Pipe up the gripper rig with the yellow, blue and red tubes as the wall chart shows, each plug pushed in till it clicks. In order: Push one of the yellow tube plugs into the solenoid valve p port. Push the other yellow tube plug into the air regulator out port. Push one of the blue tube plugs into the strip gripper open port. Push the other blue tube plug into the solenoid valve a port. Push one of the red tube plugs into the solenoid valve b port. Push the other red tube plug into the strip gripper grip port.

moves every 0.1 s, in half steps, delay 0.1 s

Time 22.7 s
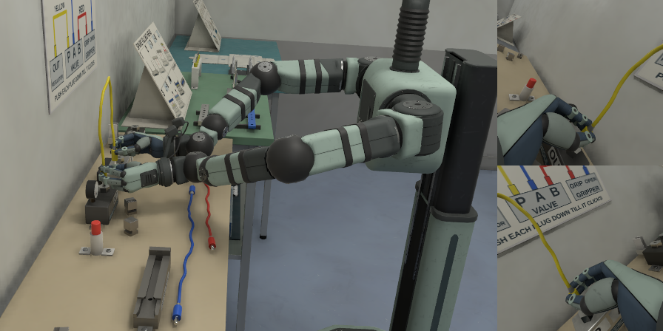C522 R428624578425514435434496575008t513529605i520548605m505550605r492536547e518590643 L429625547407511536536494593008t511476605i520458606m505453606r491464547e527593504

hold
R502506501t502521491i497489496m500489495 L503506500
R503514500t502522491 L503512500t503479493i498509496m500510495
R503520500 L502520501
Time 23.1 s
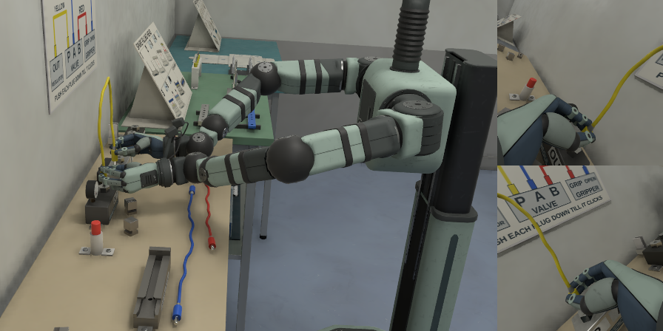C522 R428624578425514435435496575008t514529604i520549606m505550605r492536547e518591643 L429626546407510536536494593008t512476605i520458606m505454606r491464547e527593504

R503528500501498498500 L500526503t503477493i497510496m499511495
R501530498502498497500i498488495 L499532502500500497500t502475491i496511495m498512494
R501536498504500495500 L499534502499500494500t503472490i496512495m498513493
R501536498505500494500 L500534503497500493500
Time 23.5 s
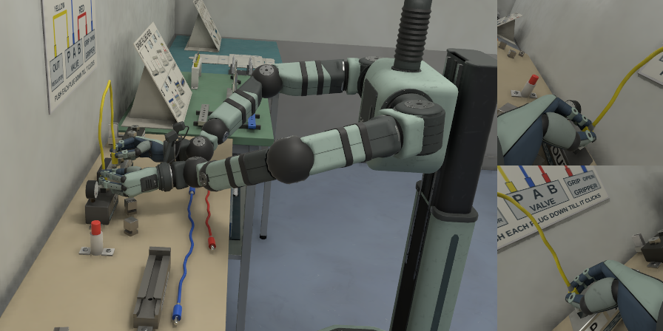C522 R429627578425513435434496575008t515530604i520549606m506551606r492536547e518592641 L429628546407509536535494593007t513476605i518458605m507454606r491464547e526595505

L499528504
R501518498502498497500 L499520504t503472490
R500506500501498498500 L502508504498502496500
R500498500 L502500504500502500500
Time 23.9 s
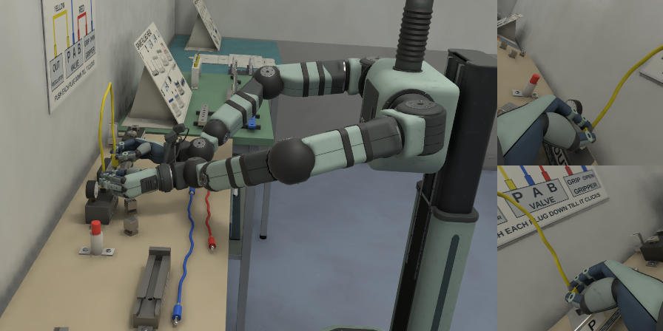C522 R429627578425514435434495575007t515530604i520549606m506551606r492536547e518593641 L429628546407510535535494593007t511476605i516458605m507455606r491464547e526595505

R500492500500500500500 L502496504
R502494501
R502498501 L502500504
R502500501
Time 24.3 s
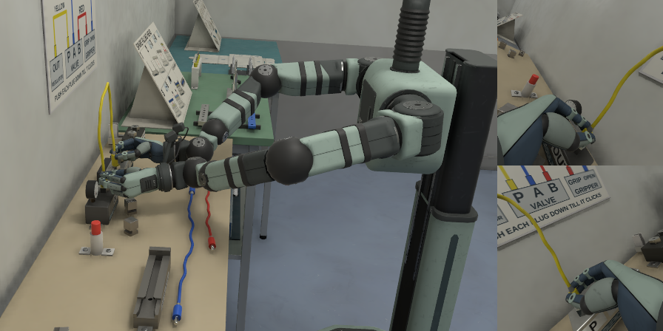C522 R428627578425514435434495575007t514530604i520549606m506551606r492536547e518592642 L429628546407510536535494593007t510476605i516458605m507455605r491464547e526595505

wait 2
Rt501511496i499494498m499494497 Lt503485496i501508497m498506497
Rt500499500i500499500m500499500 Lt500499500i500499500m500501500
Ri500501500m500501500 Lt500501500m501500500
L502500504m500500499
Rt500500499i500501500m500501500 Lt500500499i499498500m500499499
Rt500499500i500501500m500501500 Li499497501m500498500
Rt500495500i499505500m500505500 Lt501502499i499491500m500494500r500501502
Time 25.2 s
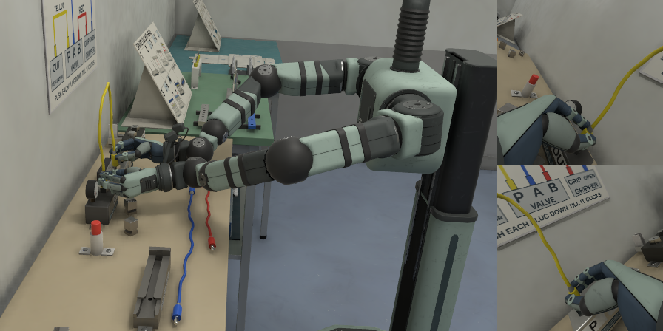C522 R428627578425514435434495575012t514527604i520551606m505553606r492536547e518592641 L429628546407510536535494593011t510479605i516457606m507453605r491464547e526594505

Rt499495500i499506499m500505499r500499504 Lt502503499i501484499m500492500r500501504
Rm500503499r500498505 Li502486497m500492500r500501504
Rt499499500i500501500m500500499r500498506 Lt501500500i503491500m499496500r500501505
Rt499500500m500499500r500499505 Lt501497500i501496501r500501504
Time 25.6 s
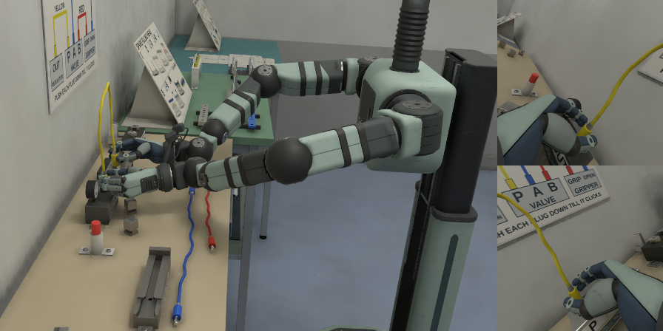C522 R428627578425514435434495575022t513523604i519557605m505557605r492534552e518592641 L429629547407510536536494593024t512481604i518444604m507446605r492466552e526595505

Ri501499500 Lt501496500i501500502m499498500r500501503
R511496508 L512496494i501501501m499497500r500500502
R526492519 L528494488m499496500
R541486522500498500500 L551482487500502500500m499497501
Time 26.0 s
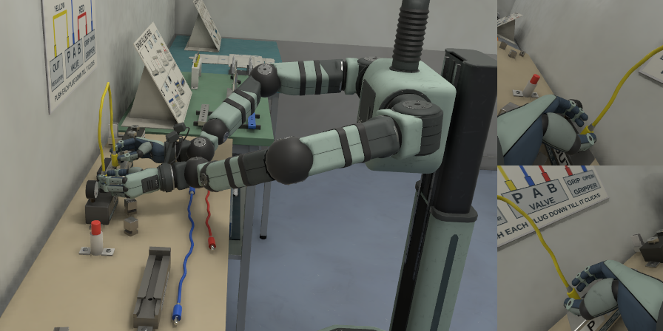C522 R430627579425514435434495575020t513523604i520556605m505556605r492534555e518591644 L432628545407510536535494593021t513478604i519444606m505444605r492466555e527593503

R552476513500496500500 L571468490500506500500m500500501
R554472504501488498500t500496500i500504500m500504500 L577460486499516502500t500504500i501496500m500497500
R550474502504478498500t500494500i500506500m500505500 L572462475496528502500t500505501i501495500m500496500e538430444
R543478502510474497500t500495500 L561470467489534502500t500505501e543436447
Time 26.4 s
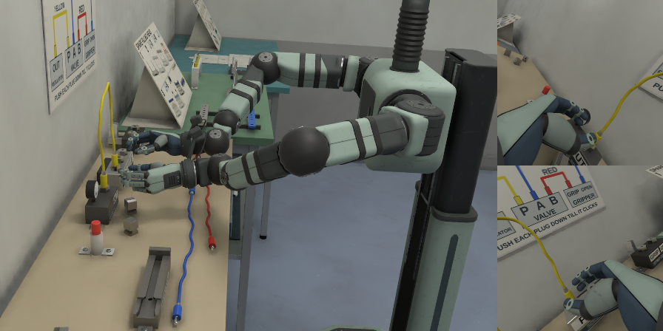C522 R440623581429515431430495571024t513521604i520558605m505558605r492534555e518585651 L445622543410510543543494590025t513479604i520442606m505442605r492466555e531586495

R536480501517474497500e508456533 L552478466480534500500t500503500
R532484501524478498500e509464526 L541482468474530499500
R527486500528480498500 L534484470470526498500
R527486500530480497500 L530486472468524497500
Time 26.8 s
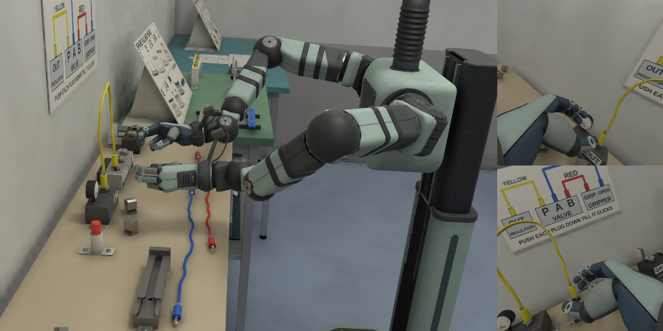C522 R448619580442527423418487557031t513517604i520562605m505561605r492534555e520575658 L455618536422519560562506578031t512483605i520439606m505439605r492466555e541574484

R527486500531482495500 L528488471467524494500
R527486497531482495500 L528488468469524492500
R525488496531484495500 L526490467469522492500
R527490497532484493500 L525490466468522489500
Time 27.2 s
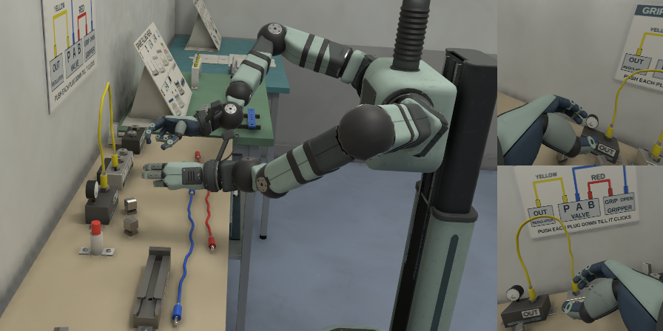C522 R453618580454545424411479541031t513517604i520562605m505561605r492534555e522567662 L461616529435537566575520563032t512483605i520439606m505439605r492466555e553568476

R528490495531484491500 L523490468467522488500
R526490494530484489500 L523490468468520487500
R526492494530486489500 L522492466468520487500
R526496494530486489500 L519492467469520485500
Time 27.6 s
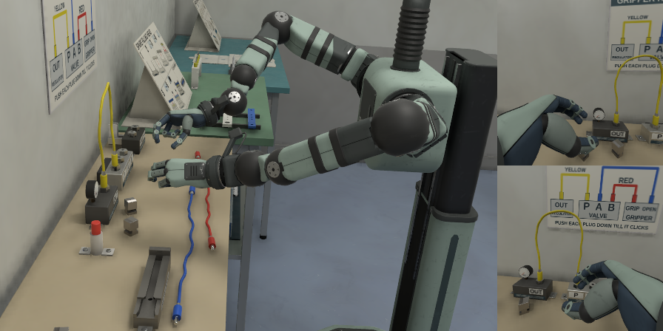C522 R459617579465564432406477526031t513517604i520562605m505561605r492534555e525559662 L466615522449557564586526545032t512483605i520439606m505439605r492466555e565564471

R527496493531486488500 L517494466467518484500
R527496493531488488500 L517494466467518484500
R526498491531488488500 L518496468468516482500
R526502491531488488500 L516496467467516481500
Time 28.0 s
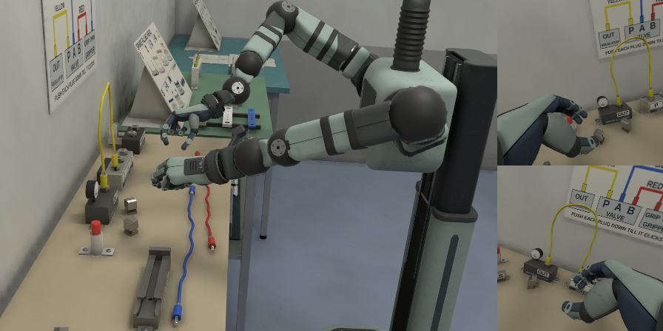C522 R465617577477581445403480512031t513517604i520562605m505561605r492534555e527551657 L469615514465576555593524527032t512483605i520439606m505439605r492466555e571558471

R524506490532490486500 L515498466467514481500
R523508492532492486500 L515500466468514479500
R523510489531492485500 L515502466466512478500
R520514490531494485500 L515504466466510478500
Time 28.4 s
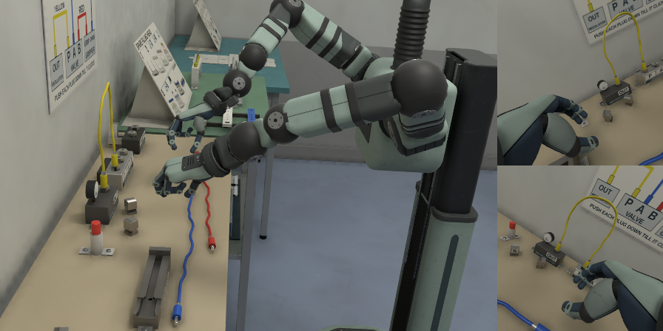C522 R470619576489593465401489501031t513517604i520562605m505561605r492534555e529545648 L473616506482591538598514512032t512483605i520439606m505439605r492466555e571549475

R517516490532494486500 L513504468465508480500
R517520490535496489500 L515508466464506481500
R515524489535498493500 L514514463463504486500
R515528489534498497500 L515518462464502491500
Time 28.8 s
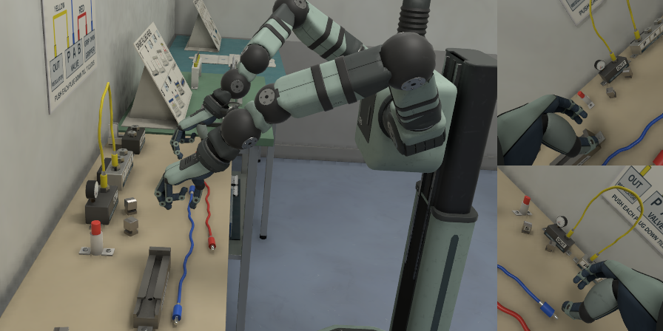C522 R474624574499599488400499496031t513517604i520562605m505561605r492534555e530544635 L476618497497599514600502505032t512483605i520439606m505439605r492466555e567540483

R513530492532498501500 L514524463466502495500
R509532494524500500500 L512530469473502500500
R507532497517500500500 L509536477483500500500
R504524501 L505530489493500500500
